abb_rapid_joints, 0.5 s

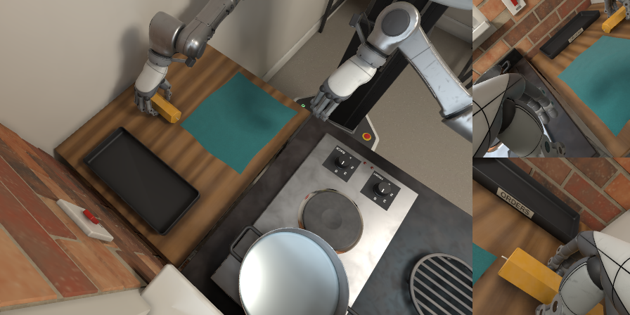R joints 7 39 -4 94 28 -63 21, 598 -525 881, 0 0 -100, 98 -19 0, 43, tips 13 17 134, 25 77 136, 6 77 135, -11 79 131. L joints 49 19 -82 131 13 -105 87, 414 -77 1000, 0 0 -100, -95 32 0, 37, tips 14 -24 134, 25 -77 136, 6 -77 135, -11 -78 131. Torso joints 854. Base. Camera 891 -66 1620, -33 -20 -92, -52 85 0
T_ROB_R: MoveAbsJ [7.3,39.4,-3.5,94.4,27.5,-63.2,20.7], vmax, fine, tool0;
T_ROB_R: g_MoveTo 43.4;
T_ROB_R: Set_thumb [13.1,17.4,134.3];
T_ROB_R: Set_index [24.7,76.9,135.8];
T_ROB_R: Set_middle [6.3,77.2,135.5];
T_ROB_R: Set_ring [-11.2,79.5,131.4];
T_ROB_L: MoveAbsJ [48.9,19.2,-82.4,131.2,12.7,-104.8,86.6], vmax, fine, tool0;
T_ROB_L: g_MoveTo 36.9;
T_ROB_L: Set_thumb [14.3,-24.2,133.8];
T_ROB_L: Set_index [24.8,-77.4,135.6];
T_ROB_L: Set_middle [6.3,-77.2,135.1];
T_ROB_L: Set_ring [-11.2,-78.3,131.3];
Set_torso [853.8];
Set_base [0.0,0.0,0.0];

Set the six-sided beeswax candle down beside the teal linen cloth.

T_ROB_R: MoveAbsJ [7.5,41.3,-2.2,101.0,28.6,-69.5,23.0], vmax, fine, tool0;
T_ROB_R: g_MoveTo 22.8;
T_ROB_R: Set_thumb [14.9,37.6,130.6];
T_ROB_R: Set_index [23.8,66.7,133.0];
T_ROB_R: Set_middle [6.3,71.3,133.9];
T_ROB_R: Set_ring [-11.2,75.7,130.5];
T_ROB_L: MoveAbsJ [48.9,19.2,-82.4,131.3,12.7,-104.8,86.7], vmax, fine, tool0;
T_ROB_L: g_MoveTo 37.1;
T_ROB_L: Set_thumb [14.1,-23.9,133.8];
T_ROB_L: Set_index [24.7,-77.6,135.6];
T_ROB_L: Set_middle [6.3,-76.7,134.8];
T_ROB_L: Set_ring [-11.2,-78.2,131.3];
Set_base [0.0,-0.1,0.0];
